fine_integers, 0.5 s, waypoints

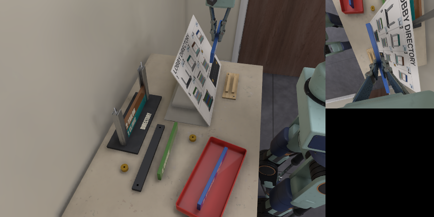R 393 -227 297, 1 0 -100, 100 0 1, 11. Base. Camera 309 646 812, 24 -65 -72, -96 -29 -7
39320,-22720,29728,22165,22239,90,1066,0,0,0

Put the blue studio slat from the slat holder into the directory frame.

53290,-10775,35022,22175,22248,87,0,1,0,0
